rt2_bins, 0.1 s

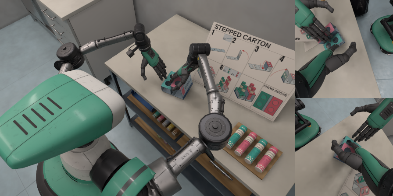R 593 -60 84, 4 -40 -92, -9 91 -40, 61, tips 90 72 72, 27 143 96, 4 153 102, -18 145 97, -39 124 84. L 554 185 76, -9 43 -90, -21 87 44, 63, tips 90 -72 73, 26 -143 96, 3 -156 99, -17 -145 98, -39 -125 83. Base. Camera 59 -368 878, 37 44 -82, 65 -75 -10

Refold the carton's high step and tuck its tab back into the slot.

0 128 126 128 128 128 128 93 128 128 128 128 128 128 128 128 128 128 128 128 128 128 128 128 128 128 128 128 128 129 128 128 128 128 128 128 129 129 129 128 128 128 128 128 128 128 128 128
